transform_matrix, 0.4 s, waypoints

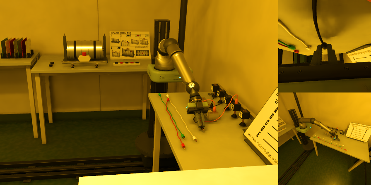R 894 22 854, 77 3 -63, -4 100 0, 13. Base. Camera 2217 -485 1545, -93 12 -35, 12 99 2
matrix: -0.632 -0.039 0.774 0.894 -0.027 0.999 0.028 0.022 -0.774 -0.003 -0.633 0.854; gripper: 0.013
base: 0.000 0.000 0.000

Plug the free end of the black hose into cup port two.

matrix: -0.522 -0.290 0.802 0.851 -0.401 0.913 0.069 0.050 -0.753 -0.285 -0.593 0.967; gripper: 0.000
